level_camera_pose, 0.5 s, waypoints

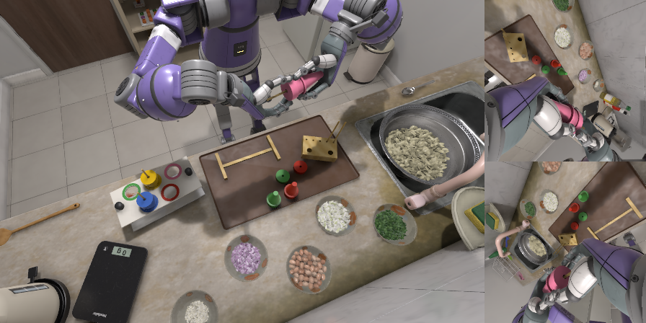R 97 457 406, 86 1 50, 8 98 -16, 51, tips 15 14 124, 23 80 126, 6 80 125, -10 40 66. L 126 455 421, -87 10 -48, -24 -94 25, 32, tips 14 -22 124, 23 -68 125, 5 -69 125, -10 -43 56. Base. Camera 855, -2 90 44, 100 2 0
R524614351586501550508598484051t500500500i500500500m500500500r500500500 L532614355413510452476406525032t500500500i500500500m500500500r500500500 B500500500

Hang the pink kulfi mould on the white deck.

R524614351587501550508598485029t502525495i499486498m500486497r500500497 L532614355413510452476406525017t505459484i498520493m500520492r500501500
